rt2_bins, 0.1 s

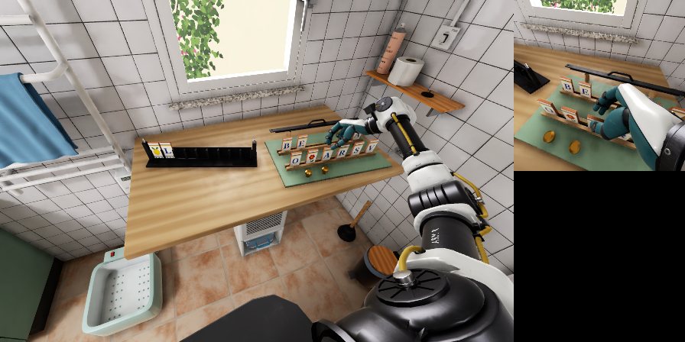R 495 -579 103, 11 52 -85, 98 -21 -1, 18, tips 15 30 124, 24 64 125, 6 63 125, -10 41 66, -21 39 60. Base. Camera 89 -44 570, 62 -33 -72, -45 -89 2

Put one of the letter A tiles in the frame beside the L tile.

0 129 128 122 128 128 128 230 128 128 128 128 127 128 128 127 128 128 128 128 128 128 128 128 128 128
